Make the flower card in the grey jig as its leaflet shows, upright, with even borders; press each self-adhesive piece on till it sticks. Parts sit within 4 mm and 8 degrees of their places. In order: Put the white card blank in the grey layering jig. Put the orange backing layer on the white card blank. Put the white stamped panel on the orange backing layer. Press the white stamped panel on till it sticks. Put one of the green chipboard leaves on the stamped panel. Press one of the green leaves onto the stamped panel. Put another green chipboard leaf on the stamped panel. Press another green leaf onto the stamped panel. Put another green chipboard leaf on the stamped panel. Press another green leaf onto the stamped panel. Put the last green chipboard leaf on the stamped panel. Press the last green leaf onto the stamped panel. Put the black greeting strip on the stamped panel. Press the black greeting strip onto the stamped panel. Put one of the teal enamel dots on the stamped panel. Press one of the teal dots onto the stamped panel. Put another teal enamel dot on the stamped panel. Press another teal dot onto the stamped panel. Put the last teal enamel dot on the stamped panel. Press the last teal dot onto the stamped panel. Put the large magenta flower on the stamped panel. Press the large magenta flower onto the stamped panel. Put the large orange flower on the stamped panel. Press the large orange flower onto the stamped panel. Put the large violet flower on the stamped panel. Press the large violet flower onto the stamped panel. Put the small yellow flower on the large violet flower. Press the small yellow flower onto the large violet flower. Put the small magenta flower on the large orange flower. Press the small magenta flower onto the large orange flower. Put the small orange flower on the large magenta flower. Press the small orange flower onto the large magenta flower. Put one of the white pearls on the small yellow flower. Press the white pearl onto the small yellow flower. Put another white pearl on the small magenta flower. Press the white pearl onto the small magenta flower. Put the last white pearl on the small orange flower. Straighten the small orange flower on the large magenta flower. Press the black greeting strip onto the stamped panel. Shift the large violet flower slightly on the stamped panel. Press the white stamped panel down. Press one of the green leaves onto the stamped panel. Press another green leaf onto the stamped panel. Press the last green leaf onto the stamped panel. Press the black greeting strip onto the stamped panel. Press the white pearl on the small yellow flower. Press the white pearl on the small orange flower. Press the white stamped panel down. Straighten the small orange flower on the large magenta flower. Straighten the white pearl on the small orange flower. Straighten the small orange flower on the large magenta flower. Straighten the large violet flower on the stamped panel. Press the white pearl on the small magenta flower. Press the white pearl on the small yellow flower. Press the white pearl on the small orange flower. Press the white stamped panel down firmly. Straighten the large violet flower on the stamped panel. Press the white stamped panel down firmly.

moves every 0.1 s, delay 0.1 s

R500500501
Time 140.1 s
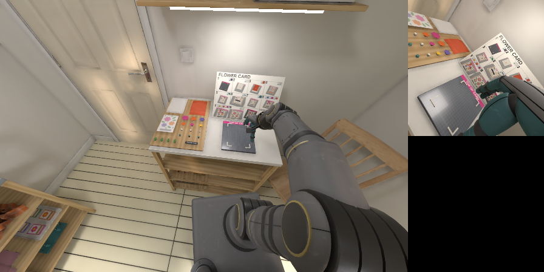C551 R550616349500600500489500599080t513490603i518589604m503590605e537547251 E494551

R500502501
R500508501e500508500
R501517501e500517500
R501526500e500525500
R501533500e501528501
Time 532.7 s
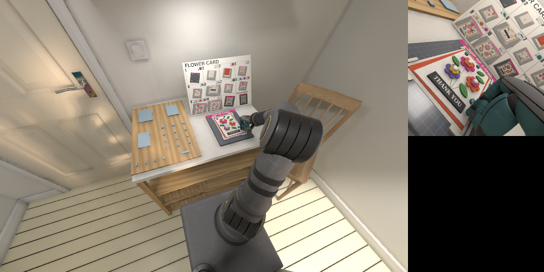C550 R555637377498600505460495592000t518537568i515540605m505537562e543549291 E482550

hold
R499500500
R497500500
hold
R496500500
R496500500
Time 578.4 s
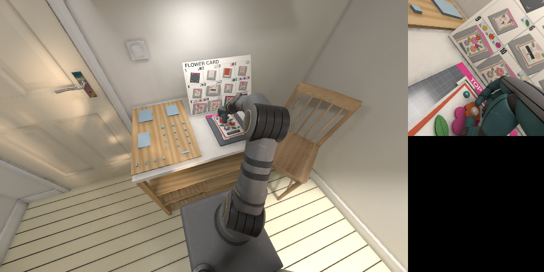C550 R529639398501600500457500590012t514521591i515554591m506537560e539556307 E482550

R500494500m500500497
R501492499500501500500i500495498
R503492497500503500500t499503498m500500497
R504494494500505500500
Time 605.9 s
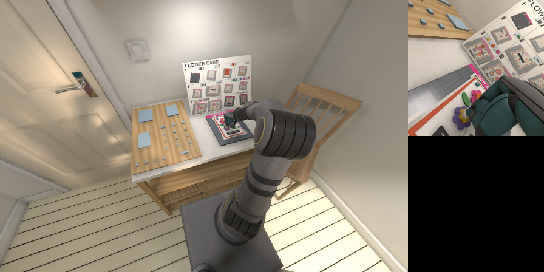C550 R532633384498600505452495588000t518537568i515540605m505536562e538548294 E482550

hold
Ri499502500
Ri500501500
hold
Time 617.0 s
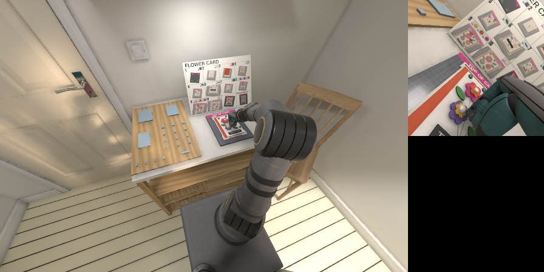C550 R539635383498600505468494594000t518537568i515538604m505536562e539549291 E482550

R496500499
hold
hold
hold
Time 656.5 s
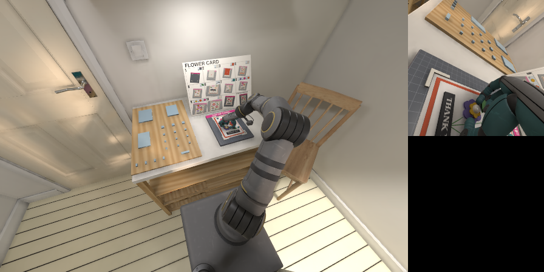C550 R534640382498600501402498522016t514519591i514559592m505537557e552561308 E482550

hold
R500498500
R500498500
hold
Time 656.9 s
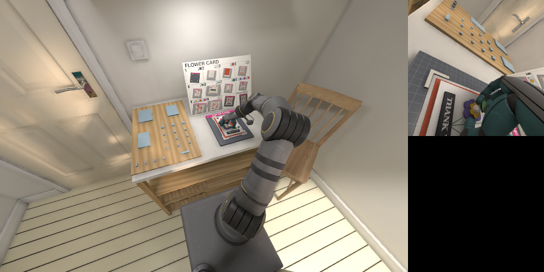C550 R534639381498600501402498522016t514519591i514559592m505537556e552561307 E482550

hold
hold
R500498500
R500497500
R500494500
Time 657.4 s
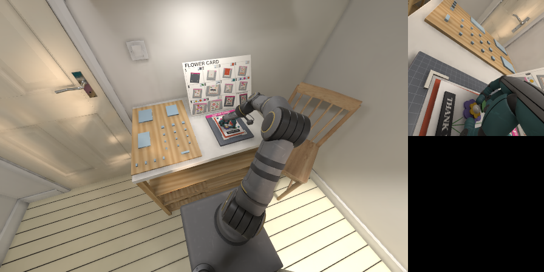C550 R534638381498600501402498522016t514519591i514559592m505537556e552561307 E482550

R500491500
R500489501
R500490501
R500495500
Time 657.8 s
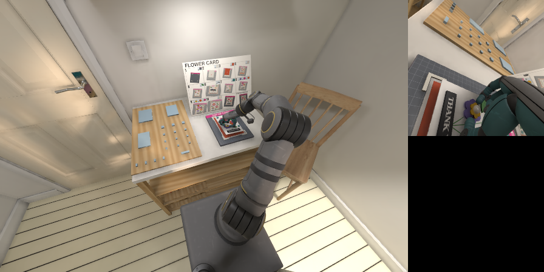C550 R534636381498600501403498522016t514519591i514559592m505537556e552560307 E482550

R500500500
R500504500499499500500
R500506500
R499507500
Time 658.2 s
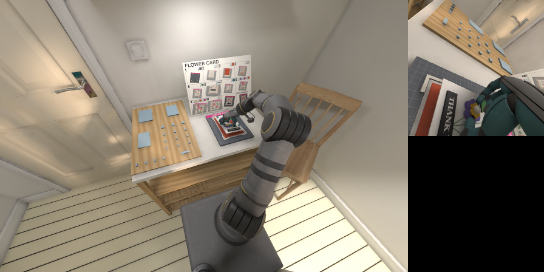C550 R534635381498600501402498522016t514519591i514559592m505537556e551560307 E482550

R499507500500499500500
R499506500
R500504500
R500503500
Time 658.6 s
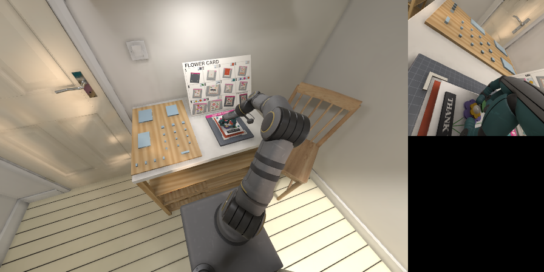C550 R534638381498600500402498521016t514519591i514559592m505537556e552561308 E482550

R500503500
hold
hold
hold
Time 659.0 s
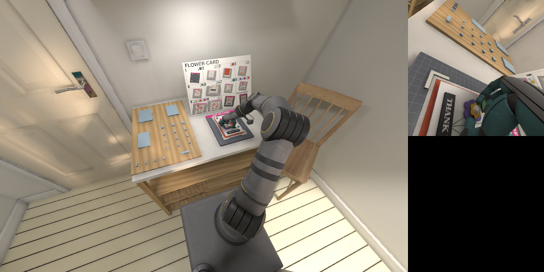C550 R534639381498600500402498521016t514519591i514559592m505537556e552561308 E482550

hold
R500500500500501500500
R500501499
hold
R500502499500501500500
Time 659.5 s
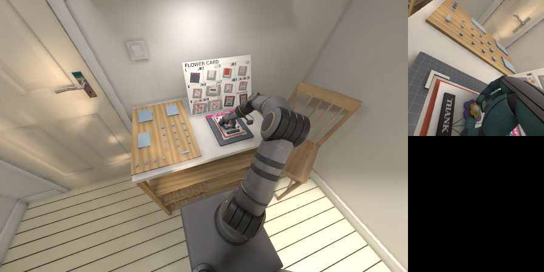C550 R534639381498600500402498521016t514519591i514559592m505537556e552561308 E482550

hold
R500502500
hold
hold
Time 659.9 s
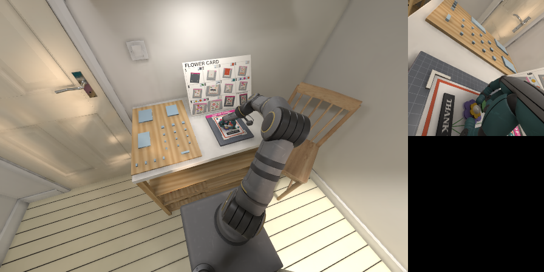C550 R534640381498600500403498522016t514519591i514559592m505537556e552561307 E482550

hold
hold
hold
Rt500502500i500498500
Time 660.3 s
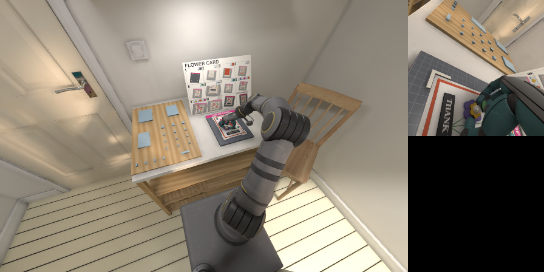C550 R534640381498600500403498522016t514519591i514559592m505537556e552561308 E482550

Rt500500501i500499500
Rt500499500i500501500
Rt500498500i500502500
R500499500t500497500i500503500
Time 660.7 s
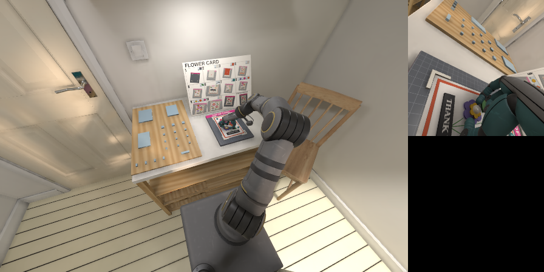C550 R534640381498600500403498522017t514519591i514560592m505537556e552561308 E482550

Rt500497500i500503500m500500503
Rm500500504
Rm500500505
hold
Rm500500502
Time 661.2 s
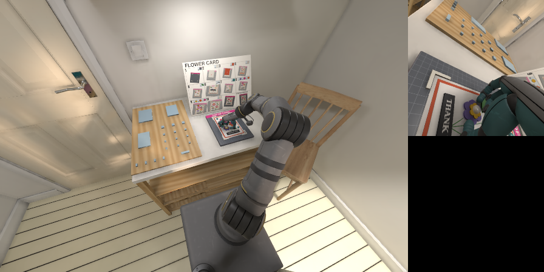C550 R534640381498600500403498522021t513516591i514563592m505536560e552561307 E482550

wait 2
R500499501
R500496501
R500493500
R500491500
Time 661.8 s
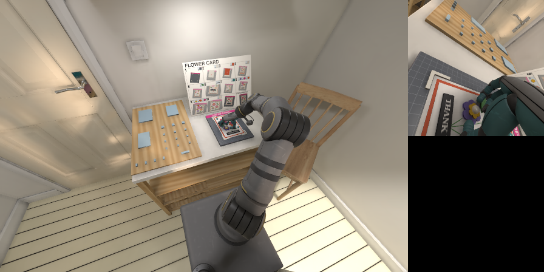C550 R534639381498600500403498522021t514516591i514563592m505536562e552561307 E482550

R500485500
R500475500
R500473500
R500479500
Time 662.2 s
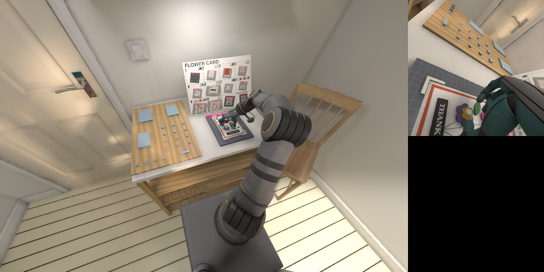C550 R534634381498600500402498522021t514516591i514563592m505536562e551560306 E482550

hold
hold
hold
hold
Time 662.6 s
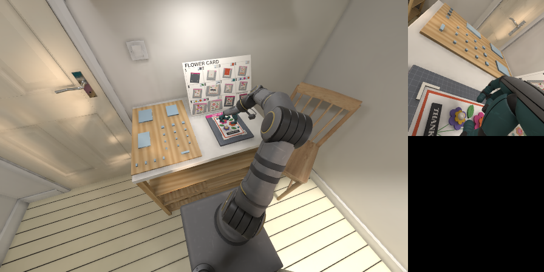C550 R534630381498600500403498522021t514516591i514563592m505536562e550558305 E482550

hold
Rt503502501i499503501m500500501
Rt522513503i499515505m500499513
Rt538530497i502538502m498524538
Rt540546484i505546495m498568538
Rt522554473i506541485m499586514
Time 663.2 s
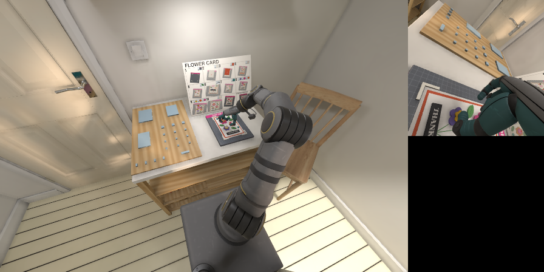C550 R534630381498600500403498522019t533526594i513578597m505537577e550558305 E482550

Rt500547470i508523486m501569491
Rt490530480
Rt491513491i502500501m500508494
Rt496496504i495481516m499482510
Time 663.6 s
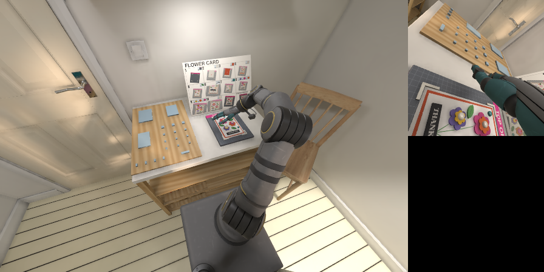C550 R534630381498600500403498522026t555582564i521619583m504623592e550558305 E482550

Rt493481511i492453525m499444512
Rt485469512i493431519m501420485
Rt474462503i497442508m502434463
Rt474468495
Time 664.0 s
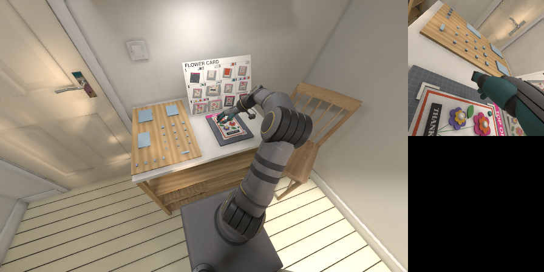C550 R534630381498600500403498522000t544570573i514579607m503571603e550558305 E482550

hold
Rt491491496m500498494
Rt497496498m500499495
Rt498498499i501496499
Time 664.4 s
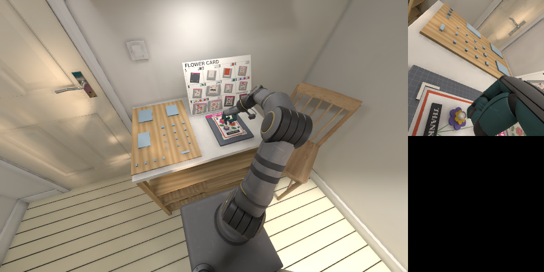C550 R534630381498600500402498522000t519539568i514544606m505537566e550558305 E482550

R500499500
R500499502500504500500t499499500
R502500504500512501500
R503501506501519501500
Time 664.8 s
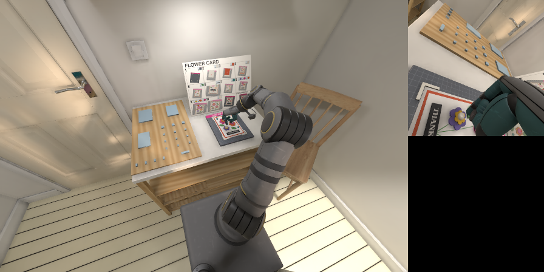C550 R534630381498600500403498523000t518538568i515541605m505536562e550558305 E482550

R504502507501523501500
R504503508501525501500
R504502508501526501500
R504502508500526501500
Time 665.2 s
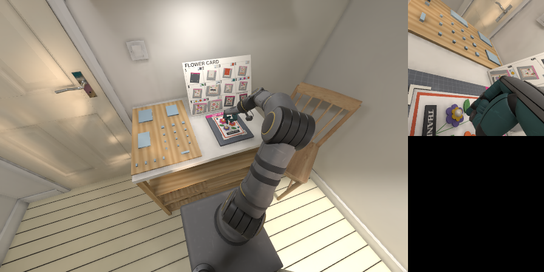C550 R535630383497600502410497544000t518537568i515540605m505536562e549556302 E482550

R504502508500526501500
R504503509500526500500
R504503509501526500500
R503506508501523500500
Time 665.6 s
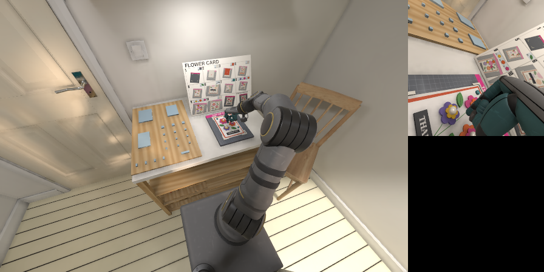C550 R536631386496600502426496567000t518537568i515540605m505536562e547554299 E482550

R503513506501518501500
R502517504501513500500
R501516502
R500512501500503500500
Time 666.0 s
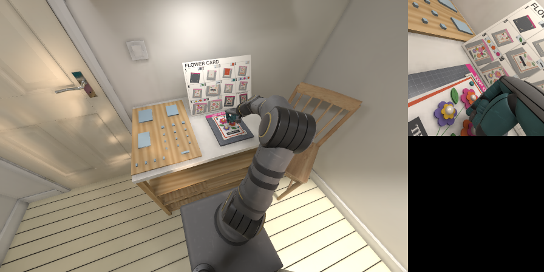C550 R537634388497600504442495582000t518537568i515540605m505536562e545553298 E482550

R500510500
R500507500
hold
hold
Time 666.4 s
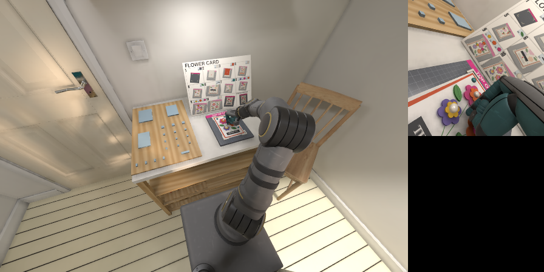C550 R537637388497600505445494583000t518537568i515540605m505536562e546553299 E482550

Ri499501500
hold
hold
R501506500i500499500
Ri499500500
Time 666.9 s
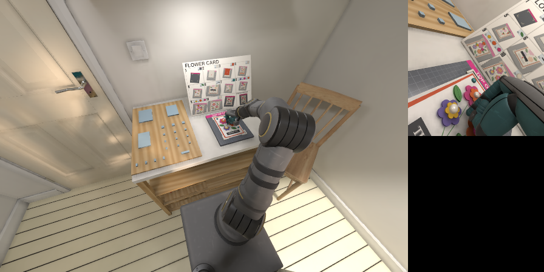C550 R535636391497600505445494583000t518537568i515540604m505536562e544552301 E482550

Ri500499500
Ri499502500
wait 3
Ri499503501
hold
hold
R501503500i499503501
R501500500
R501498500i499503501
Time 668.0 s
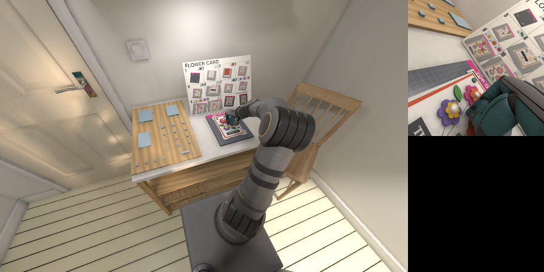C550 R535636391497600505445494583000t518537568i515539604m505536562e544553302 E482550

R501496500i499503501
hold
Ri500499500
hold
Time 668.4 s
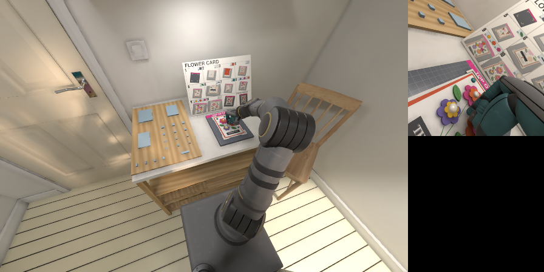C550 R537636388497600504445495583000t518537568i514542605m505536562e545553298 E482550

hold
hold
R501497501
R502494501
R504494502
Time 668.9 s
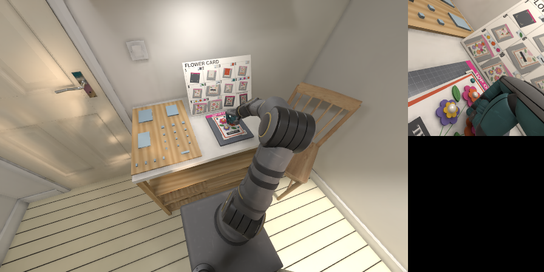C550 R537636388497600504445495583000t518537568i514541605m505536562e545553298 E482550

R507496502
R509499503
R509500503
R507501503
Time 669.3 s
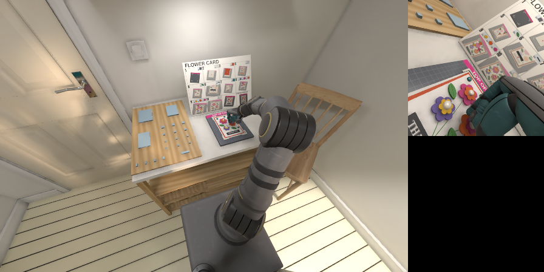C550 R540634389497600504445495583000t518537568i514541605m505536562e545553298 E482550

R505501502
R504500501
R503500501
hold
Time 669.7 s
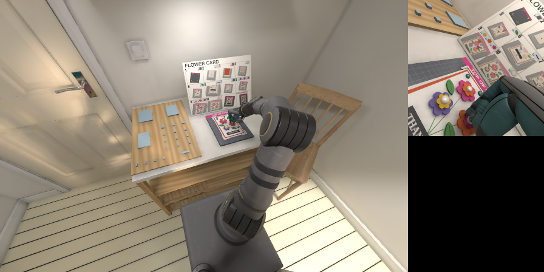C550 R541635389497600504445495583000t518537568i514541605m505536562e546554299 E482550

hold
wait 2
R499499500
R499498500
R502494501
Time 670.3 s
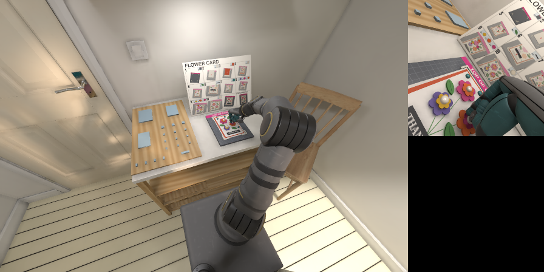C550 R542635389497600504445495583000t518537568i514541605m505536562e546554299 E482550

R507491502
R515492505
R519497506
R516503506
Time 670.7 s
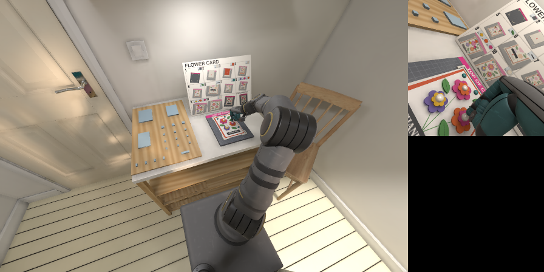C550 R544632390497600504445495583000t518537568i514541605m505536562e547554299 E482550

R510508504
R503508502
R500505500
R498502499
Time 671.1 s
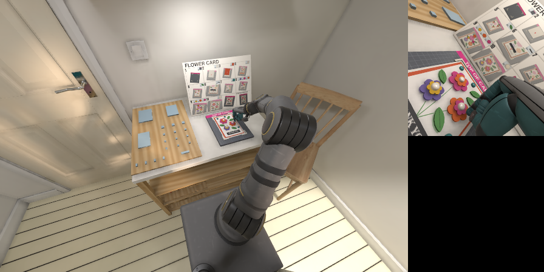C550 R547634391497600504445495583000t518537568i514541605m505536562e548555301 E482550

R497501499
R498500500
hold
hold
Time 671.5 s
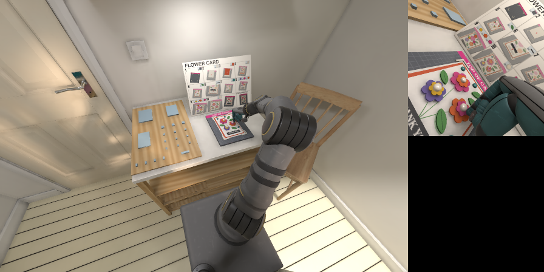C550 R547635391497600504445495583000t518537568i514541605m505536562e548555301 E482550

R499500500
hold
R498500499
hold
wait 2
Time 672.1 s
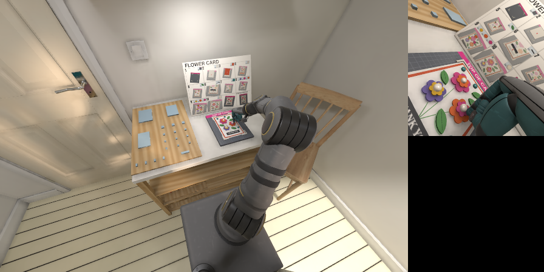C550 R546635391497600504445495583000t518537568i514541605m505536562e548555300 E482550

hold
R501499501
R503499501
R503499501
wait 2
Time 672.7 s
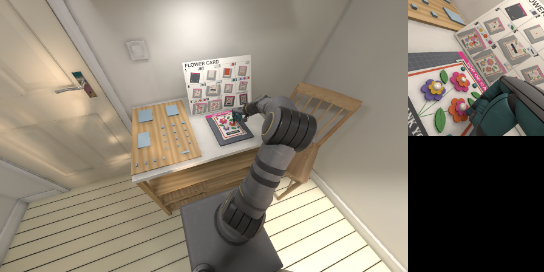C550 R547634391497600504445495583000t518537568i514541605m505536562e548555300 E482550

hold
R500495501
R501490498
R507490487
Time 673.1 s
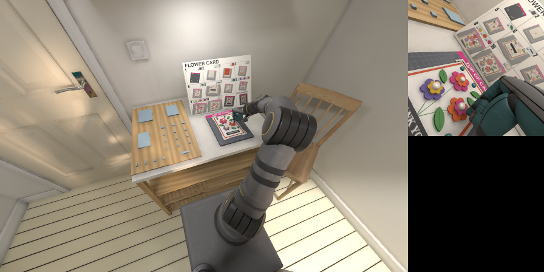C550 R547634391497600504445495583000t518537568i514541605m505536562e548555300 E482550

R513494473
R518497462
R519500459
R516508467
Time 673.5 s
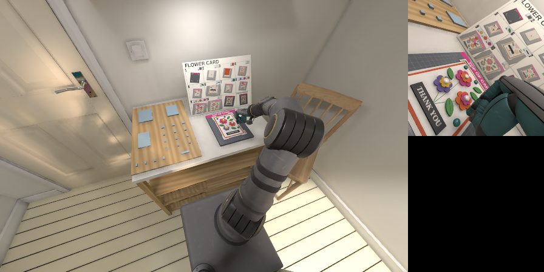C550 R551632383497600505445494583000t518537568i514541605m505536562e547552295 E482550

R511515478
R506517489
R502514495
R501511498
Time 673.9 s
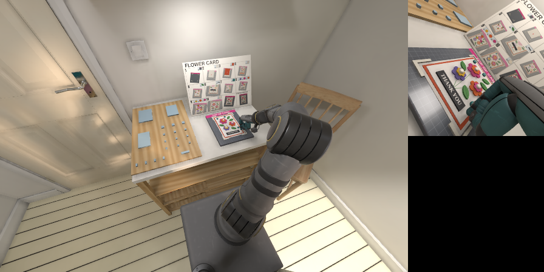C550 R554636376497600505445494583000t518537568i514541605m505536562e547550291 E482550

R500508500
R500506500
hold
hold
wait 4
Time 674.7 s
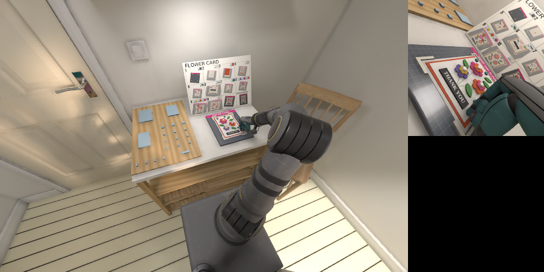C550 R552636378497600505445494583000t518537568i514540605m505536562e546550295 E482550

hold
hold
R500503500
R500501500
R500498500
R500496500
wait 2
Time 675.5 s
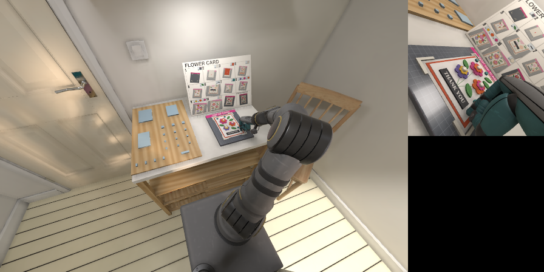C550 R554637375497600504445495583000t518537568i514541605m505536562e547551291 E482550

hold
R500499501
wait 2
R500492500
R497485499
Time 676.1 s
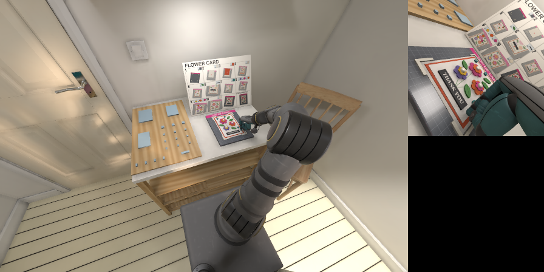C550 R554636375497600504445495583000t518537568i514541605m505536562e547551291 E482550

R482485494
R464490489
R449496484
R445500482
